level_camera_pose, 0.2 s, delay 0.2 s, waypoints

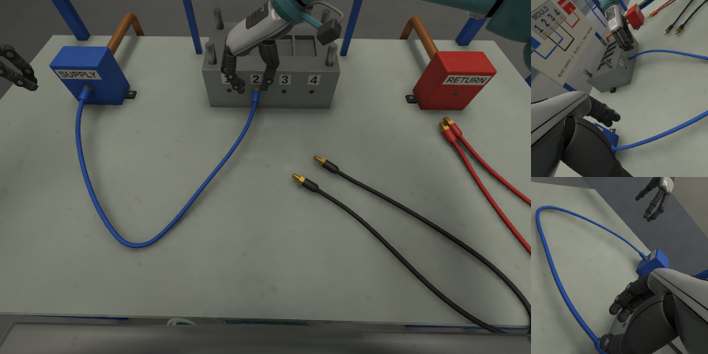R -25 312 391, 0 100 5, -100 0 2, 27, tips 15 26 124, 23 68 125, 6 68 125. L -413 255 291, 0 100 0, -78 0 -63, 96, tips 15 12 123, 21 -104 125, 4 -107 125. Base. Head 1 59. Camera 420, 0 86 52, 100 0 0
R494578348500600505400500502027t500500500i500500500m500500500 L397564323500600500422500437096t500500500i500500500m500500500 B500500500 E500500

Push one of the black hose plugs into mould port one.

R495578346500600506400500501027 L397564323499600499422499437096i500498499 B500501500
